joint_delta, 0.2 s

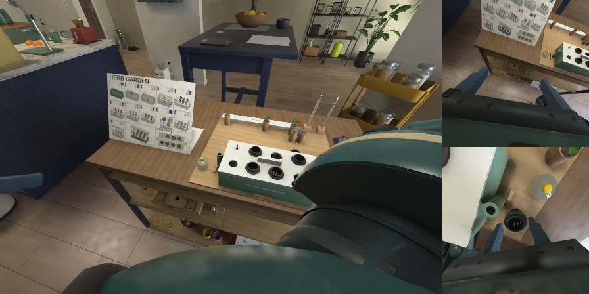R joints 51 129 -96 124 -90 46 5, 121 -524 68, 0 1 -100, -18 -98 0, 54. L joints 119 68 -102 131 -87 52 -158, 429 149 319, 50 -51 -70, -71 -71 1, 110. Torso joints 380. Base. Head -35 44. Camera 97 -47 533, 59 -42 -69, -58 -82 0

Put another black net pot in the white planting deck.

R499496491498489487506478 B500500500
